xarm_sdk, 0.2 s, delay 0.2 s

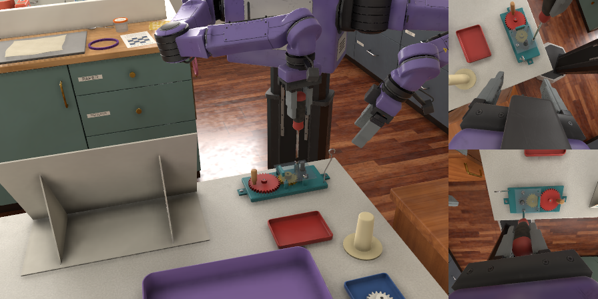R 338 132 199, 0 0 -100, 73 -69 0, 30. L 343 290 170, 6 -49 -87, -99 -13 0, 80. Base. Camera 1338 429 730, -76 -39 -52, -43 90 -6
right.set_servo_cartesian([338.5, 132.4, 199.4, 180.0, -0.4, 46.6])
right.set_gripper_position(270)
left.set_servo_cartesian([343.4, 290.0, 170.4, 179.9, -29.5, -82.6])
left.set_gripper_position(721)
base.move(0.0, 0.0, 0.0)

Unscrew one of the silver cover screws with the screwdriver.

right.set_servo_cartesian([338.5, 131.4, 205.4, 180.2, 0.2, 45.2])
right.set_gripper_position(182)
left.set_servo_cartesian([343.8, 290.0, 170.3, 179.8, -29.5, -82.6])
